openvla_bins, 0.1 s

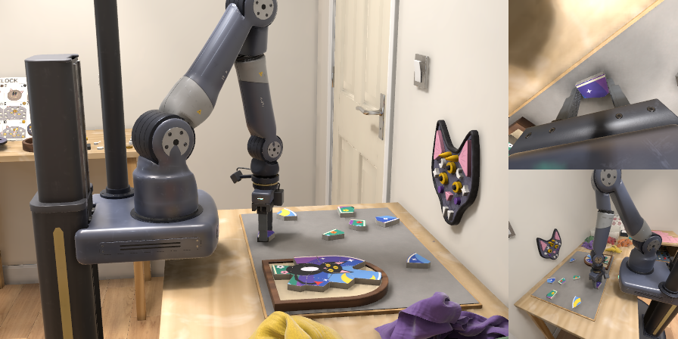R 29 160 1639, 1 97 26, 22 -25 94, 50. Base. Camera 611, -1 -97 -26

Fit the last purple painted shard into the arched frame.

129 119 125 128 130 129 104 128 128 128
